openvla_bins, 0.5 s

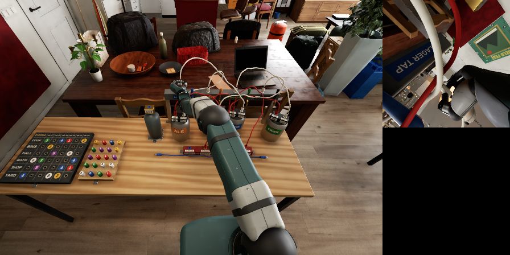R -59 -282 1019, 33 -75 57, -94 -24 23, 2, tips 17 35 105, 18 58 107, 6 45 63. Base. Camera 949, 0 -65 -76

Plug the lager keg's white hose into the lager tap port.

128 135 142 130 129 126 0 128 128 128 128 128 128 128 128 128 128 128 128
